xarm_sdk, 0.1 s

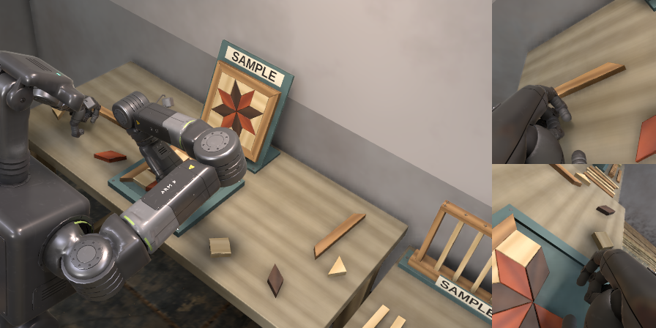R 439 -48 46, 6 0 -100, 1 -100 0, 25, tips 16 19 106, 16 74 107, 6 43 72, -10 40 62, -21 39 58. L 428 263 48, 1 -4 -100, -95 -31 0, 25, tips 16 -19 106, 17 -75 107, 6 -43 74, -10 -40 66, -21 -39 59. Base. Camera -311 -770 1074, 62 41 -67, 63 -77 10
right.set_servo_cartesian([438.9, -48.4, 46.2, -179.9, -3.7, 0.5])
right.set_gripper_position(218)
right.move_thumb(16.0, 19.1, 106.1)
right.move_index(16.4, 74.1, 107.4)
right.move_middle(6.2, 43.4, 72.5)
right.move_ring(-9.8, 40.3, 62.0)
right.move_little(-21.3, 39.5, 57.7)
left.set_servo_cartesian([428.1, 263.4, 48.2, 179.9, -2.4, -71.9])
left.set_gripper_position(220)
left.move_thumb(16.4, -19.2, 106.1)
left.move_index(16.8, -74.7, 107.5)
left.move_middle(6.5, -43.4, 74.4)
left.move_ring(-9.6, -40.5, 65.6)
left.move_little(-21.5, -39.0, 59.2)
base.move(0.0, 0.0, 0.0)

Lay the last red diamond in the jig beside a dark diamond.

right.set_servo_cartesian([435.8, -97.4, 47.4, -179.9, -3.4, 2.5])
right.move_thumb(15.9, 19.0, 106.0)
right.move_index(16.8, 74.1, 107.7)
right.move_middle(6.2, 43.7, 73.8)
right.move_ring(-9.8, 40.2, 63.6)
right.move_little(-21.1, 39.2, 59.5)
left.set_servo_cartesian([428.0, 220.2, 46.9, 180.0, -2.1, -71.9])
left.set_gripper_position(226)
left.move_index(16.8, -74.6, 107.9)
left.move_middle(6.5, -43.4, 74.5)
left.move_ring(-9.7, -40.5, 65.5)
left.move_little(-21.4, -39.4, 59.1)
base.move(-0.1, -0.1, 0.0)
